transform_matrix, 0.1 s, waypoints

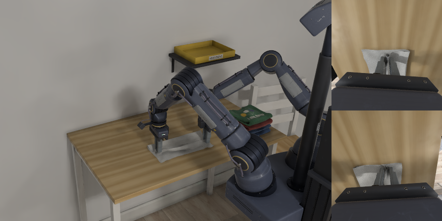R 467 76 21, -1 0 -100, -99 12 1, 15. L 504 324 28, -1 0 -100, 99 -13 -1, 15. Base. Camera -737 1049 985, 75 -46 -47, -51 -86 2
right matrix: -0.120 -0.993 -0.007 0.467 -0.993 0.120 0.001 0.076 0.000 0.007 -1.000 0.021; gripper: 0.015
left matrix: 0.125 0.992 -0.006 0.504 0.992 -0.125 0.001 0.324 0.001 -0.006 -1.000 0.028; gripper: 0.015
base: 0.000 0.000 0.000

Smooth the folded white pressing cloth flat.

right matrix: -0.110 -0.994 -0.007 0.470 -0.994 0.110 -0.001 0.077 0.001 0.007 -1.000 0.020
left matrix: 0.116 0.993 -0.002 0.505 0.993 -0.116 -0.001 0.325 -0.002 -0.001 -1.000 0.027; gripper: 0.013
base: 0.000 -0.001 0.000
